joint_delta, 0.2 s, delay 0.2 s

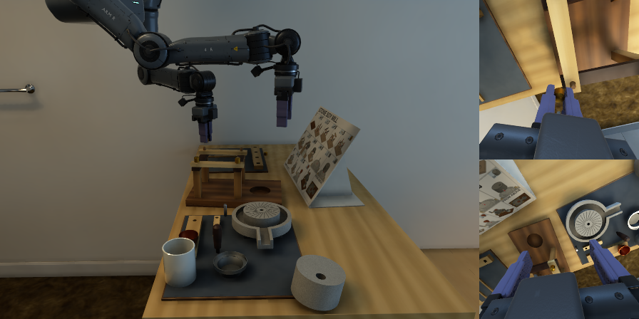R joints 39 -8 -10 58 2 -98 10, 631 -119 314, 0 0 -100, 0 -100 0, 94. L joints -8 7 -34 104 7 -93 13, 321 70 186, 0 0 -100, -26 -97 0, 16. Torso joints 720. Base. Camera 752 -1120 528, -23 92 -32, 97 25 -1

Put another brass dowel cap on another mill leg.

R500500500500500500500500 L521488470474505502523484 B500500500
